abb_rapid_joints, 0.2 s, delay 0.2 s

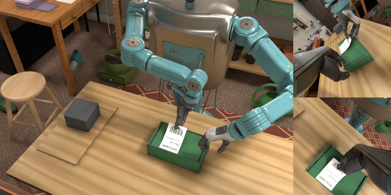R joints 101 -15 -95 72 -97 92 88, 486 95 826, 67 -12 -74, -74 -7 -66, 0, tips 14 41 123, 19 51 125, 4 51 123. L joints 78 53 -58 85 104 -77 -55, 555 260 848, 0 0 -100, -16 99 0, 28, tips 15 -25 124, 21 -68 125, 4 -69 125. Torso joints 185. Base. Camera 1248 335 1728, -66 -32 -68, -42 91 -2
T_ROB_R: MoveAbsJ [101.0,-15.0,-95.5,71.7,-96.7,92.1,88.3], vmax, fine, tool0;
T_ROB_R: g_MoveTo 0.0;
T_ROB_R: Set_thumb [14.5,41.4,123.0];
T_ROB_R: Set_index [18.8,51.2,124.8];
T_ROB_R: Set_middle [4.0,50.9,123.2];
T_ROB_L: MoveAbsJ [78.4,53.0,-58.5,85.3,104.1,-76.9,-55.3], vmax, fine, tool0;
T_ROB_L: g_MoveTo 28.3;
T_ROB_L: Set_thumb [14.9,-25.1,124.0];
T_ROB_L: Set_index [21.1,-68.0,125.4];
T_ROB_L: Set_middle [4.0,-68.8,125.1];
Set_torso [184.8];
Set_base [0.0,0.0,0.0];

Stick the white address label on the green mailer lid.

T_ROB_R: MoveAbsJ [97.8,-14.7,-94.0,72.6,-100.2,93.4,89.1], vmax, fine, tool0;
T_ROB_R: Set_thumb [18.5,64.0,112.3];
T_ROB_R: Set_index [19.3,36.2,117.8];
T_ROB_R: Set_middle [4.7,43.3,118.9];
T_ROB_L: MoveAbsJ [78.5,53.0,-58.4,85.4,104.1,-77.0,-55.2], vmax, fine, tool0;
T_ROB_L: g_MoveTo 28.1;
T_ROB_L: Set_thumb [15.1,-25.5,123.6];
T_ROB_L: Set_index [21.1,-67.9,125.4];
T_ROB_L: Set_middle [4.0,-68.6,125.0];
Set_torso [183.8];
Set_base [-0.1,0.0,0.0];
